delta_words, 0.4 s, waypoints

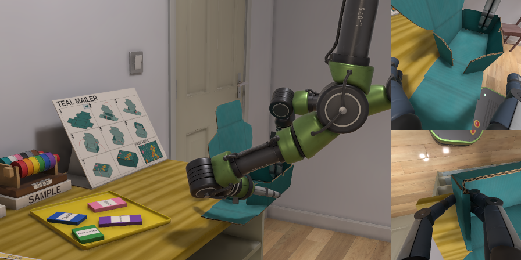R 268 445 1496, -14 98 -15, -49 -20 -85, 4, tips 0 -7 144, 12 14 145, -12 15 144. L 120 429 1265, 13 44 89, 99 1 -15, 126, tips 0 101 128, 12 -100 130, -12 -100 130. Base. Camera 478, 0 20 98, 100 -1 0

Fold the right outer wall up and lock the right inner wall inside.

R right 0 tipaway 0 close 4t500515492i500489495m500482492 L right 24 down 5 away 57 tipaway 1 cw 14 tipright 1t500500499i500499500m500500500 B500500500
